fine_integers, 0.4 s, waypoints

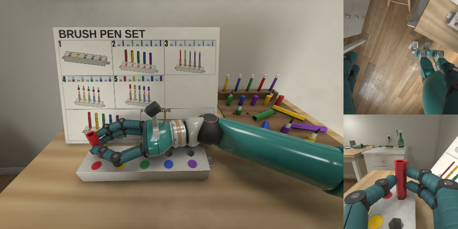R 407 28 71, 25 97 -2, 97 -25 2, 13, tips 0 -14 146, 12 16 146, -12 16 146. L 314 358 418, 0 -1 -100, 1 -100 1, 126, tips 0 75 145, 12 -74 147, -12 -74 147. Base. Head -24 37. Camera 188 -35 277, 73 -33 -60, -41 -91 0
40720,2791,7145,-14057,-11063,-13941,1331,0,-1445,14557,1151,1628,14613,-1151,1564,14639,31356,35772,41822,31358,82,19,12610,0,7513,14545,1151,-7407,14654,-1152,-7407,14654,0,0,0,-4195,6396

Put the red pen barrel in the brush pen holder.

40684,2788,7087,-14154,-10950,-14023,1203,0,-1448,14558,1152,1626,14611,-1151,1564,14639,31361,35747,41817,31356,81,19,12610,0,7513,14545,1152,-7407,14654,-1151,-7407,14654,14,23,3,-4150,6376
